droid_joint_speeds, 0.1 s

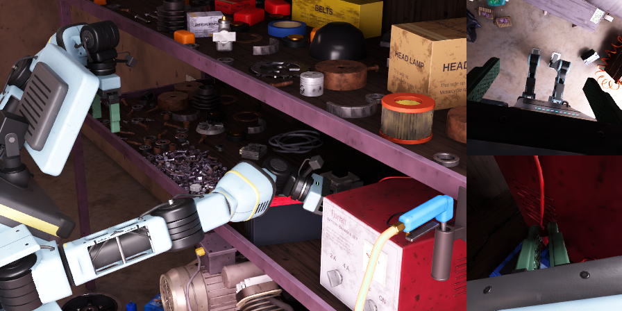R joints 137 11 -108 34 -137 63 -102, 865 -322 153, 72 -59 -36, -63 -78 1, 11. L joints 170 23 -83 83 -49 115 -108, 422 108 329, -1 -1 -100, 0 -100 1, 110. Torso joints 255. Camera -207 -1604 977, 46 80 -38, 86 -50 -1

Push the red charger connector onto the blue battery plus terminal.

[0.02, 0.12, -0.05, 0.27, -0.09, 0.06, 0.20, 1.00, 0.00, 0.00, 0.00, 0.00, 0.00, 0.00, 0.00, 0.00, 0.000]
